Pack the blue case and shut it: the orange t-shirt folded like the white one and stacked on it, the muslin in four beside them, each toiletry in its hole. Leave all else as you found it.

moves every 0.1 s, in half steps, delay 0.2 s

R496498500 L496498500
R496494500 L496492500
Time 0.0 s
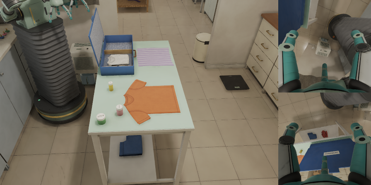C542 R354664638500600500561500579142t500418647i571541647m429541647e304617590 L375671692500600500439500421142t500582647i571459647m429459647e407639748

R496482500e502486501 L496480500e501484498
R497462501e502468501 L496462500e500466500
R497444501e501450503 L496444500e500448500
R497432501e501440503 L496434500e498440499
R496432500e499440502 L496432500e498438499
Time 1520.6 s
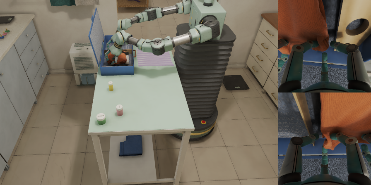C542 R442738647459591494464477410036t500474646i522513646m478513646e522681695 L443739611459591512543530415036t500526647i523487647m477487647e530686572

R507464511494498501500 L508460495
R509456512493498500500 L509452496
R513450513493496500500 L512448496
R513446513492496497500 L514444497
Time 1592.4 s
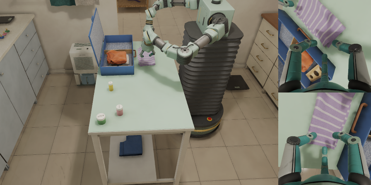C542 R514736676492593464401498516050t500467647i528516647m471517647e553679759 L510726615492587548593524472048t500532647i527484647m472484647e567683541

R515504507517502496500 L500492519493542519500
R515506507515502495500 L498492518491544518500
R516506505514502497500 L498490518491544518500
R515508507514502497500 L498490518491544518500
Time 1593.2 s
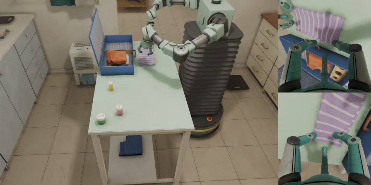C542 R519739679496598480402499519050t500467647i528516647m471517647e549675755 L509724620494590543563537431048t500532647i527484647m472484647e562683547

R514510504514502497500 L496494518493544519500
R512510503514502497500 L496494518490544520500
R511510502514502497500 L497494520490544520500
R508512503515500498500 L496494521491544518500
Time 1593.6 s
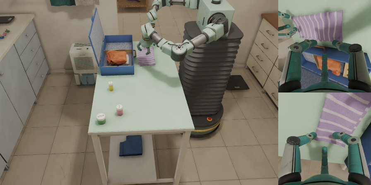C542 R521741680497599489402500519050t500467647i528516647m471517647e547673751 L508723623495591541539540417048t500532647i527484647m472484647e560683550

R506512501514502497500 L497496520494542517500e484510530
R504512500511500497500 L496496521494542517500e485514531
R504510500 L497498520493540515500
R503508499 L496496521493540515500
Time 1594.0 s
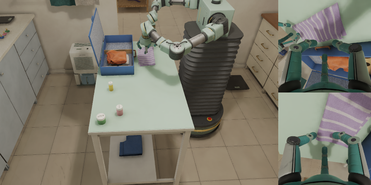C542 R522743680499600497402500520050t500467647i528516647m471517647e545672747 L507723627495592538513538409048t500532647i527484647m472484647e557684554

R504510500 L496496521493538512500
R504510500 L498496522493536512500
R504510500 L499496521494536510500
R503508499 L497498520494534510500
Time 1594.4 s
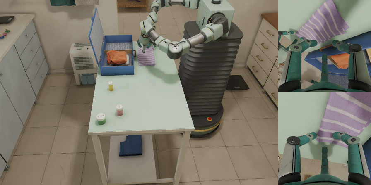C542 R522745680500600500402500520050t500467647i528516647m471517647e545672746 L506723630496593536489535407048t500532647i527484647m472484647e555685559

R502508501 L497498520494534510500
R502508501 L496498518494532510500
R502508501 L497496520495532508500
R503508499 L498496518495530508500
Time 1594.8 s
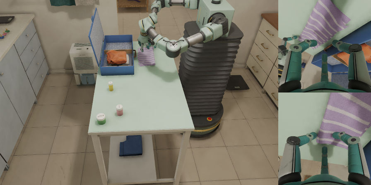C542 R522747680500600500402500520050t500467647i528516647m471517647e545674745 L505723633497594533469530410048t500532647i527484647m472484647e553685563

R503506499 L498496518495528508500
R503506499 L498498518496526510500
R503506499 L498498515497526508500
R503506499 L499498516496524507500
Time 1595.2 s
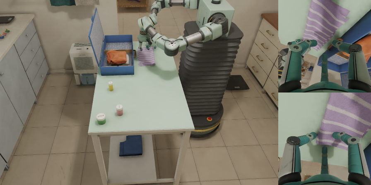C542 R522749680500600500402500520050t500467647i528516647m471517647e545675745 L505723636498595530452526416048t500532647i527484647m472484647e551684567

R503506499 L500496514496524507500
R502504501 L499496513496522507500
R502504501 L500496512497518505500
L500496507498512503500
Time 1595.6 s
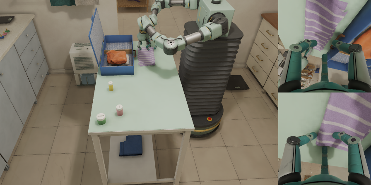C542 R522750680500600500402500520050t500467647i528516647m471517647e545676745 L504723638499596529440522423048t500532647i527484647m472484647e550684571

R503500499 L502498504
L502498501
hold
hold
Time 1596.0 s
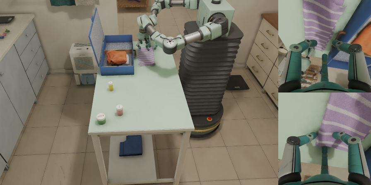C542 R522751680500600500402500520050t500467647i529516647m471517647e545676745 L504723640499596527433519428048t500532647i527484647m472484647e549684573

Rt500504500i496498500m504498500
Rt500505500m505497500
Rt500505500i496498500
Rt500505500i496497500m505497500
Rt500505500i496497500m505497500
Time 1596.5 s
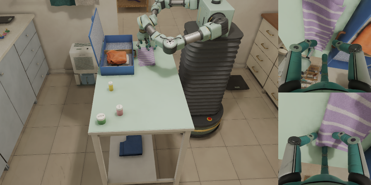C542 R522751680500600500402500520045t500470647i527516647m474515647e545676745 L504723640499596527433519428048t500532647i527484647m472484647e549684573

Rt500505500i495497500m505497500
Rt500505500m505497500
Rt500505500i495497500m505497500
Rt500505500i495497500m505497500
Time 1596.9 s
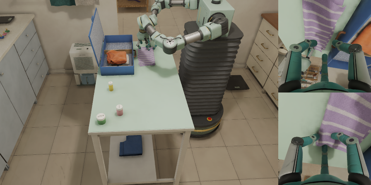C542 R522751680500600500402500520034t500476647i524514647m479512647e545676745 L504723640499596527433519428048t500532647i527484647m472484647e549684573

Rt500505500i495497500m505497500
Rt500505500i494497500m505497500
Rt500505500i494497499m506497499
Rt500505500i494497499m506496499
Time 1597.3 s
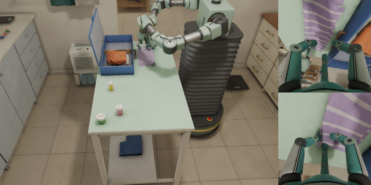C542 R522751680500600500402500520024t500482647i521512647m485509647e545676745 L504723640499596527433519428048t500532647i527484647m472484647e549684573

Rt500506499i494497499m505497499
Rt500506500i495497500m505497500
Rt500501500i495497500m505497500
Rt500500499i495497499m506496499
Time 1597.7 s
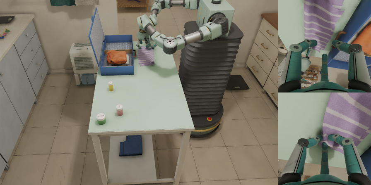C542 R523751680500600500402500520013t500487647i516509647m490506647e545676745 L504723640499596527433519428048t500532647i527484647m472484647e549684573

Ri494497499m502498498
Ri494497499
hold
Rt500503499i497499498m505498498
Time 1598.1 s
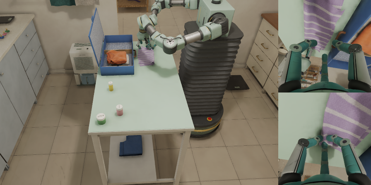C542 R522751680500600500402500520009t500486647i512506647m491505648e545676745 L504723640499596527433519428048t500532647i527484647m472484647e549684573

Rt500506498i493496496m509496496
Rt500509496i489494493m513493493
hold
hold
hold
hold
hold
hold
hold
R503502499
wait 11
L503498499499502502500
R503500499499500502500
R503498499500500504500 L502498501499504502500
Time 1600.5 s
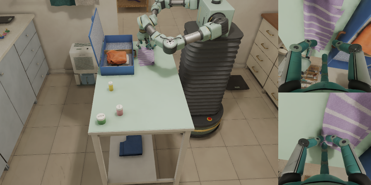C542 R522751680500600500402500520006t500488646i511506647m491504647e545676745 L504723640499596527433519428048t500532647i527484647m472484647e549684573

L501498503
R503496499499502506500 L501498506499504502500
L501496506499504502500
R502494501497500505500 L503496507497506501500
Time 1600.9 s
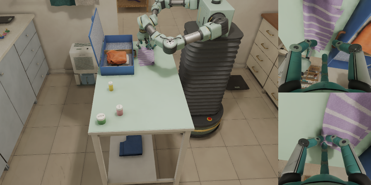C542 R522751680498600500402498520006t500488646i511506647m491504647e545676746 L504723640498596527432519429048t500532647i527484647m472484647e549684573

R502494501497500505500 L502498508497506501500
R502492501497500508500 L503498511497506501500
R503492499497500508500 L501498513
R503490499497500508500 L500498514498506503500
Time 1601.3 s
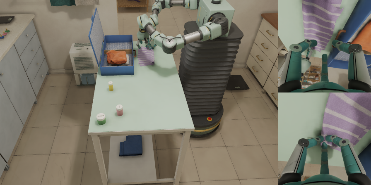C542 R522751680496600498402496521006t500488646i511505647m492504647e546676747 L503723641499597526430518431048t500532647i527484647m472484647e549684574

R503490499496500510500 L501500517496506502500
R504492500497500512500 L502500520496510502500
R504492500494500517500 L501500524493514503500
R506492499493500522500 L499500532493516503500
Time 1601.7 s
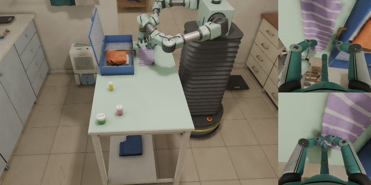C542 R522750680491600497402492521006t500488646i511505647m492504647e546676748 L503723644499597524428516433048t500532647i527484647m472484647e548684577

R506490499492500524500 L500502542492518505500
R507490500491500525500 L500504549492520505500e489504564
R506490501491500525500 L499506554492520505500e489506571
R506492501491500525500 L498508556491520504500
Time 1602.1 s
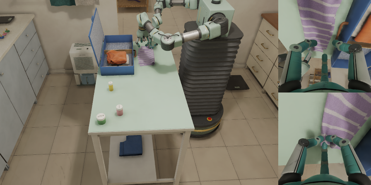C542 R522749680481598494404482521006t500488646i511505647m492504647e548677751 L503724648499598521422513439048t500532647i527484647m472484647e546683583

R504492500493500526500 L498510556491520504500
R506494499494500525500 L499508551491518504500
R506494499493500522500 L499508547493518503500
R506496499495500520500 L501510540493516503500
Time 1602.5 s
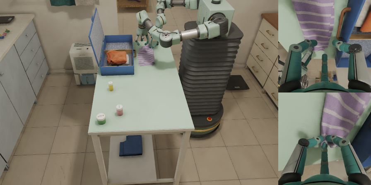C542 R522747680467594489407470522006t500488646i511505647m492504647e551680755 L502725657499599516415508447048t500532647i527484647m472484647e545683594

R506496499496500518500 L501512536493514503500
R504496498497500517500 L500514533493512503500
R504496498496500514500 L502514532494510501500
R504498498497500512500 L501514529494510501500
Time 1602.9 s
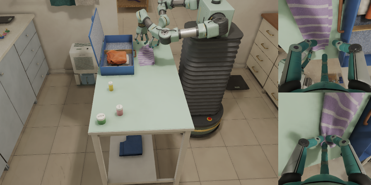C542 R523747680456589486411460523006t500489646i511505647m492504647e553683757 L502727665499599512411505455048t500532647i527484647m472484647e544683603

R506498499497500512500 L502514527494510501500
R506498499497500512500 L501516524494508501500
R506498499498500511500 L501516522494508501500
R504498498498500511500 L502516520496508500500
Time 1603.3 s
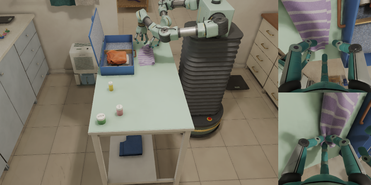C542 R523747680450585485415454524006t500489646i511505647m492504647e554686758 L501730670500600509408503461048t500532647i527484647m472484647e545683610

R504496498498500511500 L501516517496508500500
R504498498498500511500 L500514514497506501500
R504498498499500509500 L501514513496506502500
R503498499499500509500 L503512511496506502500
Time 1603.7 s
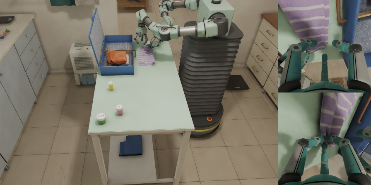C542 R523747680445582484418449525006t500489646i511505647m492504647e555688759 L501733674500600506406502465048t500532647i527484647m472484647e546684616

L504510509
R504498498500500504500 L503506507497504501500
hold
hold
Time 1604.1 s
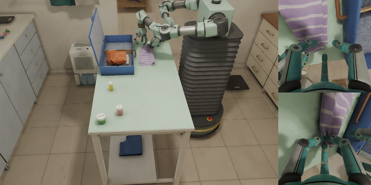C542 R523747680441579483420445525006t500489646i511505647m492504647e556690759 L501736676500600504405501468048t500532647i527484647m472484647e547684620

hold
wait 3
R502496497 L505494496
hold
L506494494
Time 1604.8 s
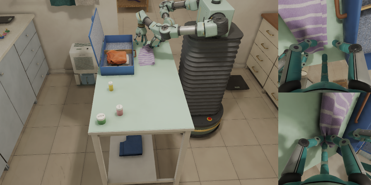C542 R523747680440578483421445525006t500489646i511505647m492504647e556691759 L501737676500600503405501469048t500532647i527484647m472484647e547684622

L505496496
hold
hold
L506500501500502500500t500504500i504498500m497498500
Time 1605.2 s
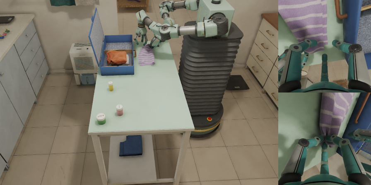C542 R523747680440578483421445525006t500489646i511505647m492504647e556691759 L501736676500600503405500469048t500532647i527484647m472484647e547684621

L508504503t500505500i505497500m496498500
L511510505500504500500
L512514507497506501500m498499500
L515516510497508501500
L515518510497510501500
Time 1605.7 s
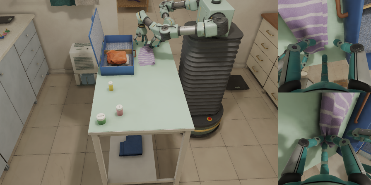C542 R523747680440578483421445525006t500489646i511505647m492504647e556691759 L502737677500600503405501470056t500536647i531482647m469482647e547685621

L514520508497510501500
L511522505497508501500
L510524504497506501500
L509526501
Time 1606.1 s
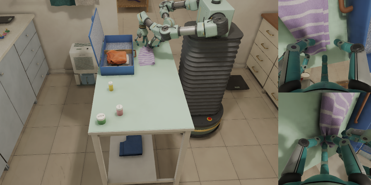C542 R523747680440578483421445525006t500489646i511505647m492504647e556691759 L503741679500600501403500475058t500537647i532481647m468482647e548687623

L507526500
L507524500
L506522499
L506520499
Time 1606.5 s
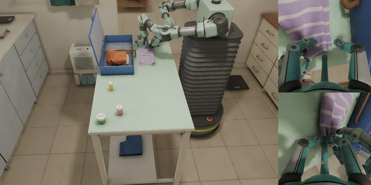C542 R523747680440578483421445525006t500489646i511505647m492504647e556691759 L504745679500600500403500477058t500537647i532481647m468482647e549689625

L506516499
L505514496
L505510496
L505508496
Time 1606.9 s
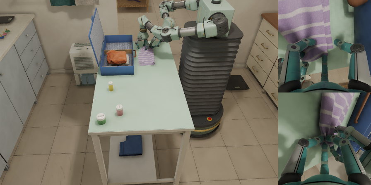C542 R523747680440578483421445525006t500489646i511505647m492504647e556691759 L505749680500600500403500477058t500537647i532481647m468482647e550691625

hold
hold
hold
hold
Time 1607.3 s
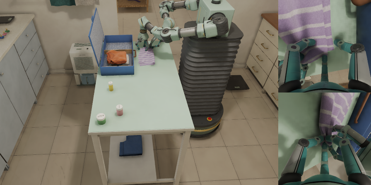C542 R523747680440578483421445525006t500489646i511505647m492505647e556691759 L505751679500600500403499477058t500537647i532481646m468482647e551692625

Lt500495500i496502500m505502500
L502500497
Lt500495500i496502500m505502500
Lt500495500i496502500m505503500
Lt500495500i496502500
Lt500495500i496502500m505503499
